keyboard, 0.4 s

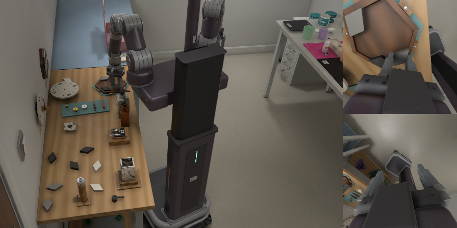R 288 1060 1861, 0 100 0, 97 0 -23, 94. L -269 1291 1783, 0 100 -1, 95 -1 -32, 35. Base. Camera 1336, 3 64 76, 100 -5 0

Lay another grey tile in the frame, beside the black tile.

L> d1 f10 s2 x8
